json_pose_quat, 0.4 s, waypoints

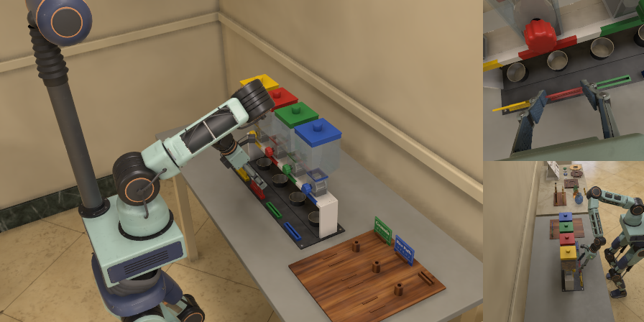R 488 260 825, 49 0 -87, -1 -100 -1, 79. Base. Camera -153 -1119 1945, 32 76 -57, 89 -44 -8
{"arm": {"position": [0.488, 0.260, 0.825], "rotation": [0.002, -0.967, 0.006, -0.254], "gripper": 0.079}, "base": [0.000, 0.000, 0.000]}

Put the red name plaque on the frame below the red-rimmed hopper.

{"arm": {"position": [0.488, 0.261, 0.823], "rotation": [0.000, -0.967, 0.009, -0.254], "gripper": 0.090}}
